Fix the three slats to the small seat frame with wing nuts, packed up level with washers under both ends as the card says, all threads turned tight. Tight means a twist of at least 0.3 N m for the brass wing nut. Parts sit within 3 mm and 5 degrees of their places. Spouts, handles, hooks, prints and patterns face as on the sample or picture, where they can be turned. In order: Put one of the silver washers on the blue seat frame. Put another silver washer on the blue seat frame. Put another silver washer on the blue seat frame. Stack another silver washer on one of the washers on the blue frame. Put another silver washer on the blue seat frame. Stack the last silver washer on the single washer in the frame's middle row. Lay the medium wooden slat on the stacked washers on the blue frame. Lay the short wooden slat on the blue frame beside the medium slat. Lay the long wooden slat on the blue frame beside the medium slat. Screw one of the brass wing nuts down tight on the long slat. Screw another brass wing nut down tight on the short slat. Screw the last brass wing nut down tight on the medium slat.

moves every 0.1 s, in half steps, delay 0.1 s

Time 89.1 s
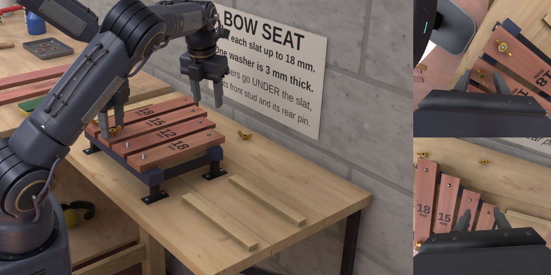C527 R496648583510599514584500445053e461576502 L436663575500600500532500595053e377555560

L498498499500456500460
L497498501500490500460
hold
hold
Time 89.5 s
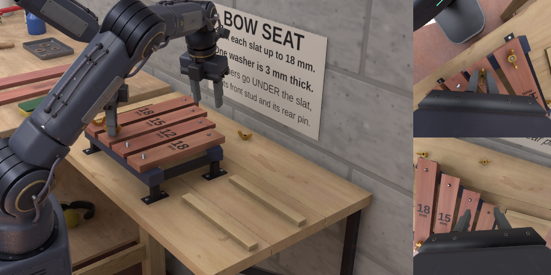C527 R496647583510599514584500445053e461576502 L436663575500600500501500600017e378555555

hold
L497500501500528500500
L497500501500576500500
L497500501500608500500
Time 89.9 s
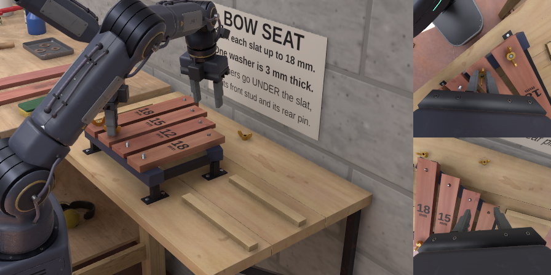C527 R496647583510599514584500445053e461576502 L436663575500600500517500599016e378555556

L497500501501618498500
L497500501501618498500
L497500501500618500500
L497500501500618500500
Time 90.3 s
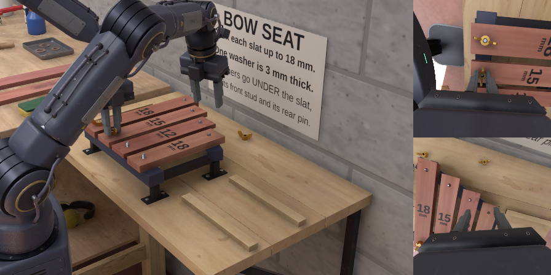C527 R496648583510599514584500445053e461576502 L436663575500600500587500549016e376555565

L497500501501618498500
L497500501501618498500
L499500502500618500500
L500500500500620500500
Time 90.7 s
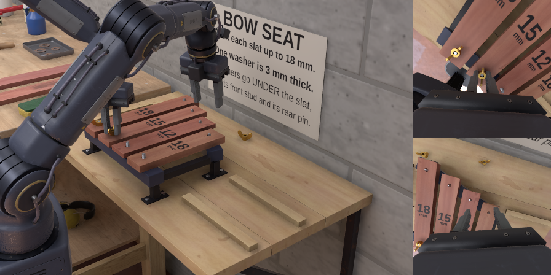C527 R496648583510599514584500445053e461576502 L436664575500600500593500463016e375555573

L500500500501618498500
L500500500498618499500
L500500500500618500500
L500500500501620498500
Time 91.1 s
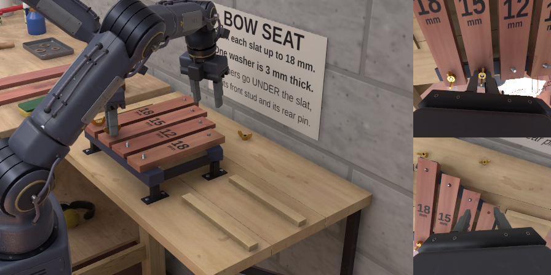C527 R496647583510599514584500445053e461576502 L436664575500600500529500404016e374557580

L500498500498618499500
L500498500500618500500
L500498500500618500500
L500498500498618499500
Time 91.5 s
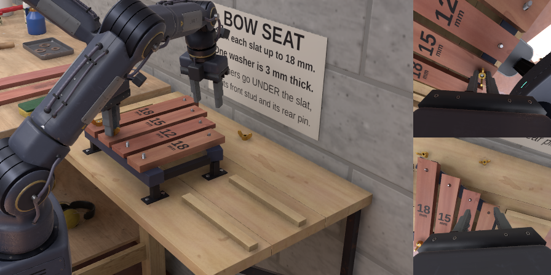C527 R496647583510599514584500445053e461576502 L436664575500600500443500418016e374558586

L498498499498618499500
L498498499500618500500
L498498499500620500500
L498498499500618500500
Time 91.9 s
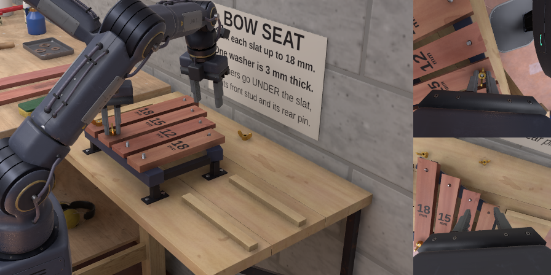C527 R496648583510599514584500445053e461576502 L436664575500600500400500493016e373560591

L498498499500618500500
L498498499500618500500e499510518
L498498499500620500500
L498498499500618500500
